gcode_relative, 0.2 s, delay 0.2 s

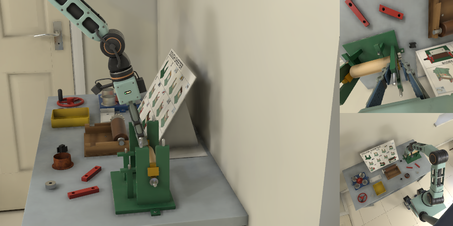R 607 -90 126, 24 0 -97, 0 100 0, 32. Base. Camera 477 -1395 658, 15 93 -33, 99 -16 -1

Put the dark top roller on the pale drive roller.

G91 G1 X-0.8 Y0.0 Z14.5
